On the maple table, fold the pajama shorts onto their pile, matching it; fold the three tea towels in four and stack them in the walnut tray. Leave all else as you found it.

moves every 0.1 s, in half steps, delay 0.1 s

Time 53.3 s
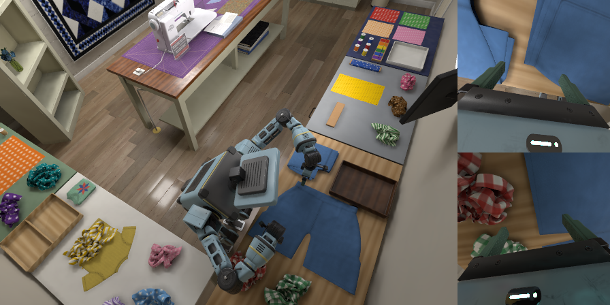C555 R533861347499600500549500587110e478820295 L592857444500600500452500412110e563799515

hold
R500494500e504508499 L500494500e496490499
R500482500e510518498 L500482500e489468496
R500466500e514516502 L500466500e485448494
R500454500500500498500e515506506 L498452500e483440495
R500448500e513496508 L500446500500500498500e483440495
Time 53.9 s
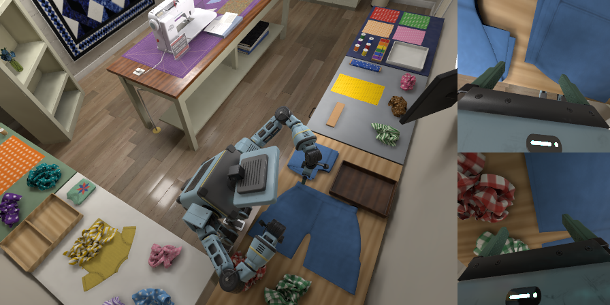C555 R533854347500600500549500587110e480822295 L592850444500600500452500412110e560789514

R500454500e509488507 L500454500e487448496
R500460500e507484507 L500460500e491454495
R500464500e505482507 L500464500e493456495
R500462498e505480507 L500462500e493456495
R500462500e505480507 L500464500e493456495
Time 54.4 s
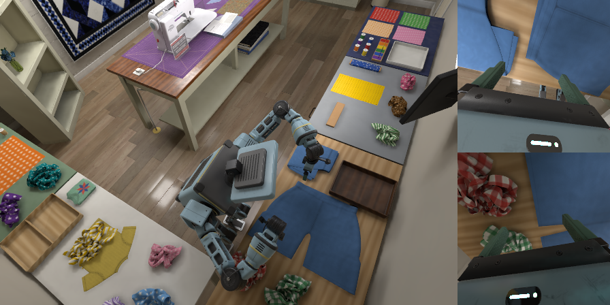C555 R533843347500600500549500587110e482818297 L592838444501600500452500412110e557776513

R500464500e507482509 L500464500e495456495
R502468500e505484507 L502468500e497456494
R502482500e503490506 L502482500500500502500e499464494
hold
R500502500500500502500
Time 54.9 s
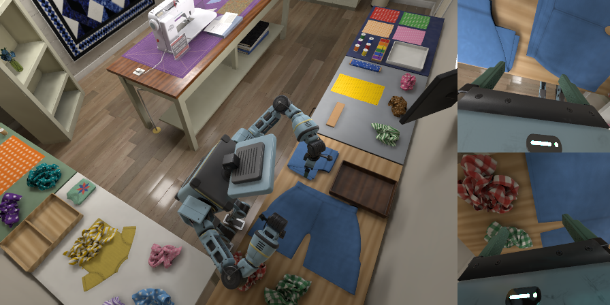C555 R534836347500600500549500587110e483815298 L592832444500600500452500412110e556767512

hold
hold
hold
B500501500
B499506500
R500500500 B497514500
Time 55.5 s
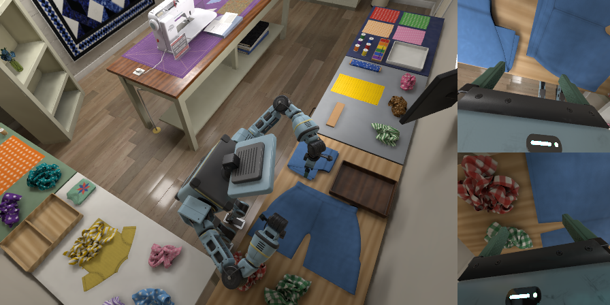C555 R534836347499600500549500587110e483815299 L592832444500600500452500412110e557767512

B495522500
B494528500
B493531500
B493531500
B494528500
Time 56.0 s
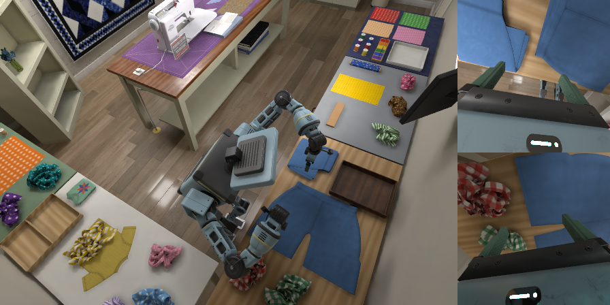C555 R538837360499600500549500587110e488815313 L596832458500600500452500412110e561767527

B495523500
B496516500
B498508500
hold
hold
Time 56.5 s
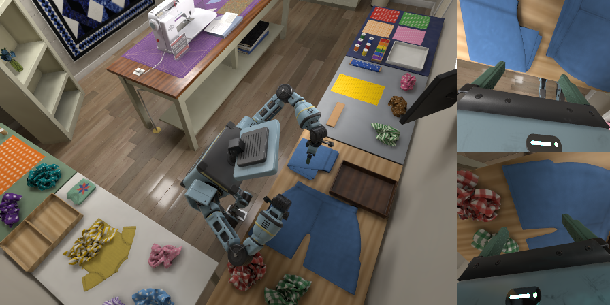C555 R540836370499600500549500587110e490815321 L599832467500600499452500412110e563767534

R500500498
hold
hold
hold
hold
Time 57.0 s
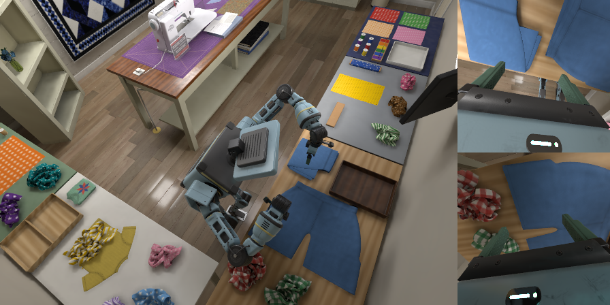C555 R540836369499600500549500587110e490815321 L599832467500600500452500412110e563767534

R498502500500502500500 L500502498500502500500
R498504500500504500500e493488497 L500504498500504500500
R496506499500508500500e489486494 L498506498500508500500
R492506499500510500495e484486490 L497508496500512500495
R488510500500514500500e482482491 L497512492500514500500
R488512500500518500496e480476491 L496514490500518500495
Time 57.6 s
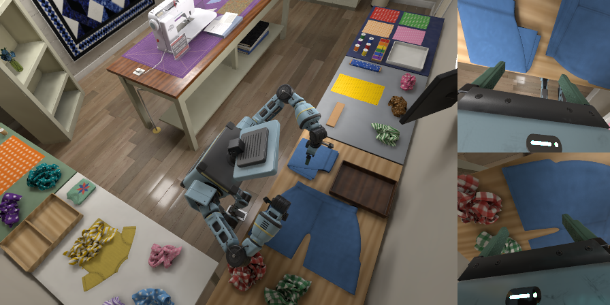C555 R539838369499600500553500585105e488813319 L598833466500600500447500415106e564768534

R486516500500522500500e478480489 L496518490500522500500
R484518501500524500495e474476488 L496520490500524500495
R482520499500526500500e471474486 L494522489500526500500
R480522499500528500495e474480490 L494524487500528500495
R478524500502530500500e476494490 L494528487500530500500
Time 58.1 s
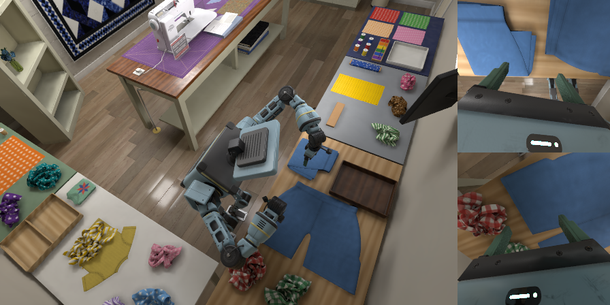C555 R535842369499600500569501572096e481806317 L597838463500600500431500428096e566769532

R478524500502532500495 L494528485498532500494
R478528500500534500500 L494532487500534500500
R478528500500536500494 L494530485500536500495
R475528498500536500500 L493532483500538500500
R473530498500536500494 L494534485500538500494
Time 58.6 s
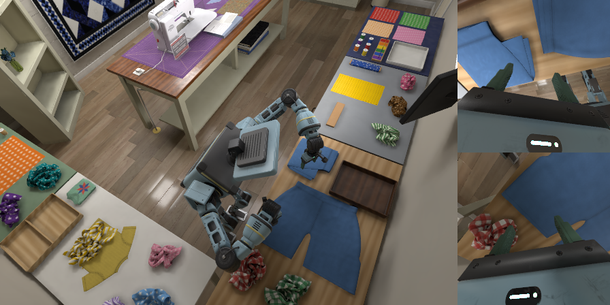C555 R528850369500600500590500544080e474808313 L596847459500600500411500455080e571773529

R474532500500538500500 L492534485500536500500
R476532500500538500494 L491534483500536500494
R476532500500536500500 L491536483500538500500
R474532500500536500495e478510491 L493536483498538500495
R473532498500536500500e476508492 L494536485498536500500
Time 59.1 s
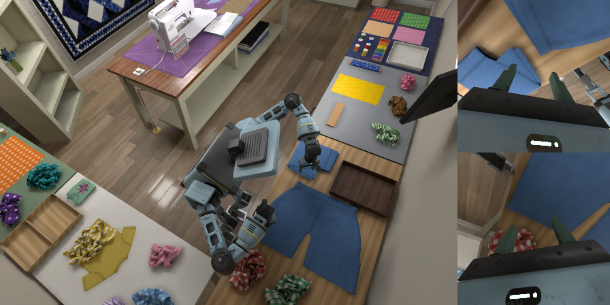C555 R521859369500600500599500511063e469811311 L594857455500600500401500489063e575777524

R475532498500536500495e479508493 L494536485500536500495
R478532500502534500500 L494536485500534500500
R478532500502534500495 L494536485500532500495
R478530500500532500500 L494534487500532500500e517528489
R480532499500530500496 L494534487500530500496e519538495
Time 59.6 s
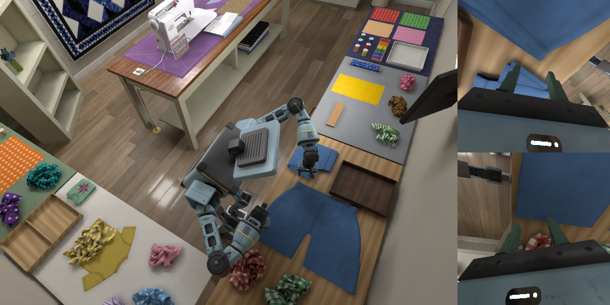C555 R515867368500600500598500481053e464814310 L592866451500600500402500518053e578781520

R482530501500526500500 L494534489498526500500
R484528501500524500500 L494532491500524500497
R484528501500522500500 L494530491500522500500
R486528498500520500496 L496530490500520500500
R490526500500516500500 L499528494500516500500e509520493
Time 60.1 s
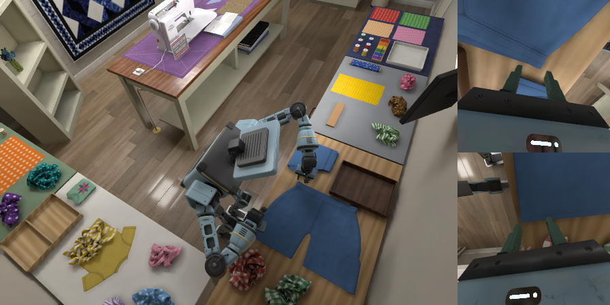C555 R510876368500600500590500456045e460819309 L590875447500600500410500544046e582789516

R492524499500512500500 L497526496500514500500e510524496
R494522501500508500500 L499524496e508520499
R496522501500506500500 L499522496498506500497
R498520500 L500522498
R500520500 L500520500e504516501
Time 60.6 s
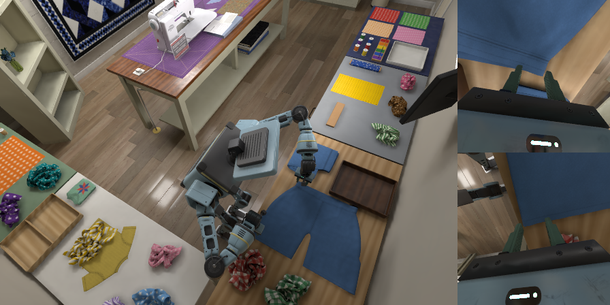C555 R508882368500600500585500448045e459822309 L590882446500600500415500553043e584794515

R500520500 L498520500e506524501
R500520500 L500520500e507526503
R500520500 L500520500e504516501
R500520500 L500520500e503510495
R500516500 L498516500e503510493
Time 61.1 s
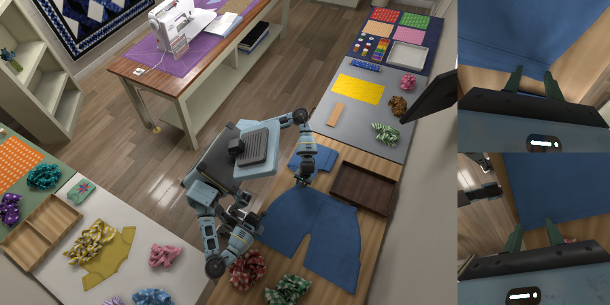C555 R508887368500600500585500448045e459825309 L590887446500600500415500552043e585798515

R500514500 L500514500
R500510500 L500510500
R502506500 L500508500
hold
R500502500
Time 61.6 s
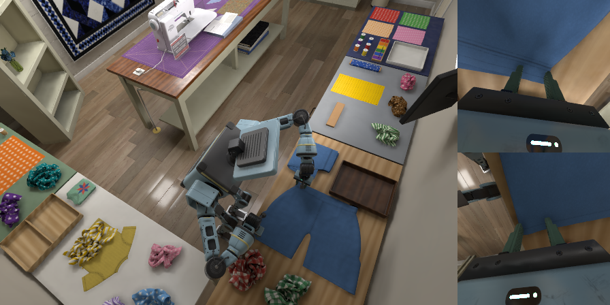C555 R508890368500600500585500448045e459826309 L590890446500600500415500552043e586800515

hold
hold
R500502500 L500502500
R500504500 L500506500
R500506500 L500508500
R500508500 L500506500
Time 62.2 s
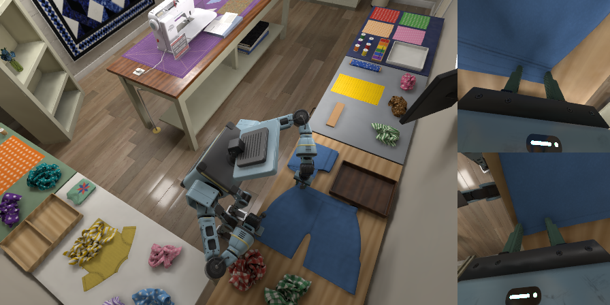C555 R508891368500600500585500448045e459827309 L590891446500600500415500552043e586800514

L500504500
hold
R500500500500500500497
R500500500500500500508
R500500500500500500490
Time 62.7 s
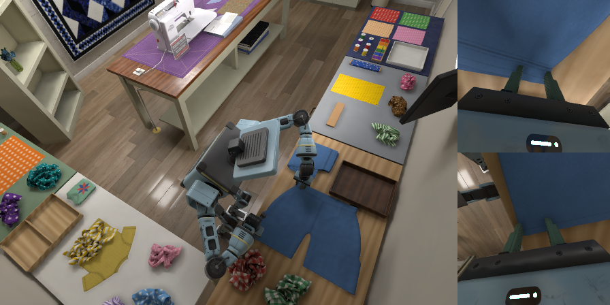C555 R508892368500600500585500448044e459827309 L590892446500600500415500552043e586800514

hold
R500500500500500500508
hold
hold
hold
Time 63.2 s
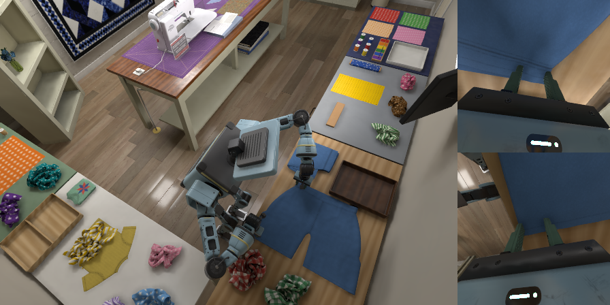C555 R508892368500600500585500448044e459827309 L590892446500600500415500552043e586800514

L500506500
R502502500
R502504500 L500508500
R500504500
hold
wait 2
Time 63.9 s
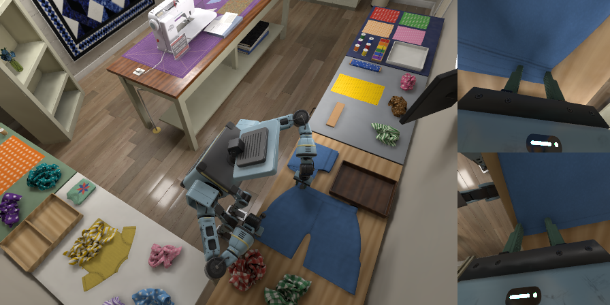C555 R508893368500600500585500448044e459827309 L590892446500600500415500552043e586800514

R502504500
hold
R500506500
hold
R500506500
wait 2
R500506500502500502497 L500508500500500500497
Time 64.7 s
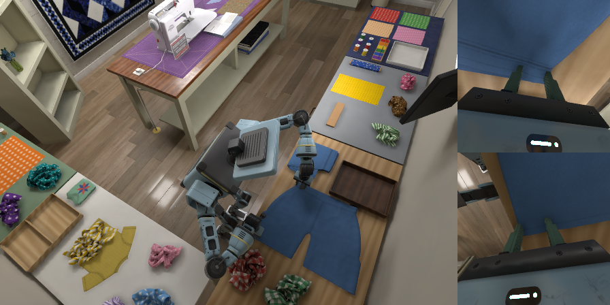C555 R508893368500600499585499448044e459828309 L590892446500600500415500552043e586800514

hold
R500506500500500500500
hold
R500506500500500502495 L500508502502500500497
hold
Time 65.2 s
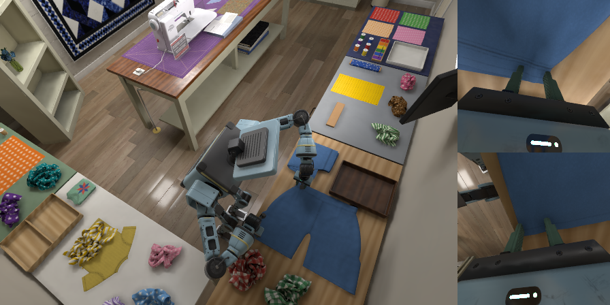C555 R508893368500600500585500448037e459828309 L590892446501600500415501552038e586800514

hold
L500508502500500502500
R500506500500500500493 L500508502500500502492
hold
hold
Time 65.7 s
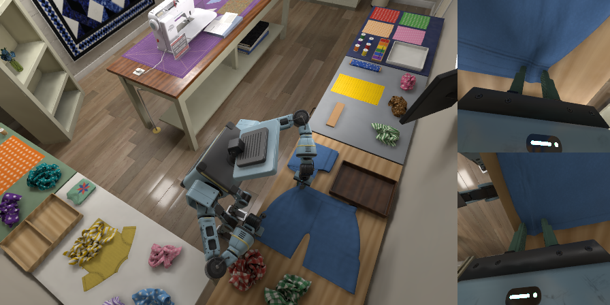C555 R508893368500600499585499448031e459828309 L590892446500600500415500552031e586800514

hold
R498506500502500502493 L498508502500500500492
hold
L500508502
hold
R498506498500500500491 L500508502502500502492
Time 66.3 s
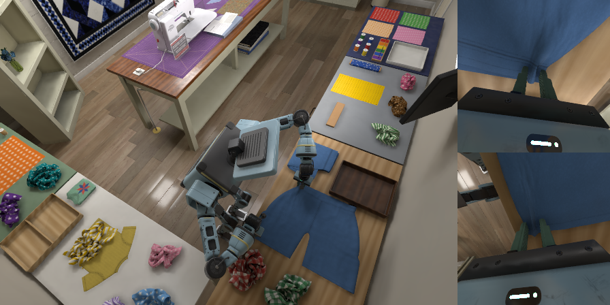C555 R508893368500600500585500448024e459828309 L590892446500600499415501552024e586800514

hold
R498506500500500502500
hold
R498506500500500502494 L500508502500500500493
hold
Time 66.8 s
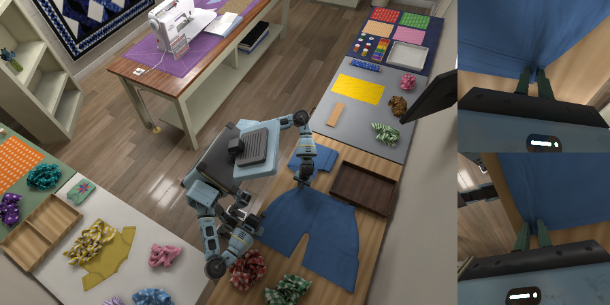C555 R508893368501600500585500448011e459828309 L590891446500600500415500553012e586800514

hold
hold
R500506500500500502496 L501508504502498500495
hold
hold
hold
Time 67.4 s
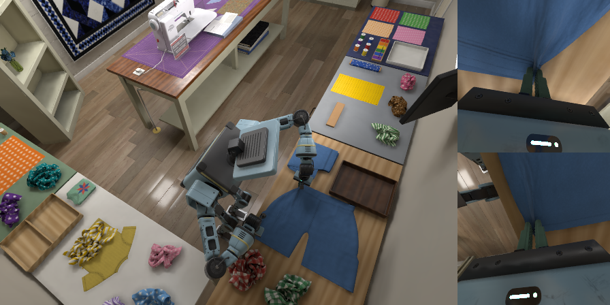C555 R508893368500600500585500448008e459828309 L590891446500600500415500552007e586800514

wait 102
R500502498 L502506502
R502494498 L502500502
R504484497 L504494501
R507474495 L504488501
R507470495e504478499 L504482499
R509468494 L504482499
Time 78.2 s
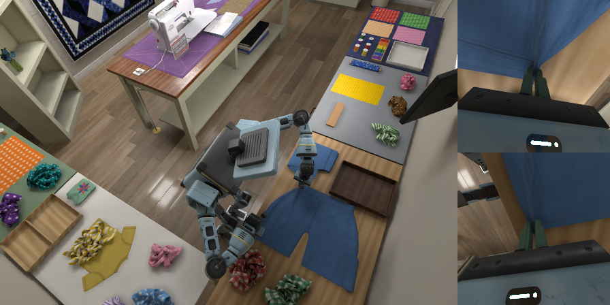C555 R509890368500600500585500448007e459826309 L590890446500600500415500552007e586799514

R515464492 L506482499
R520462489 L506482499
R528456483 L508480497
R533452479 L509480494
R540446473 L511478492
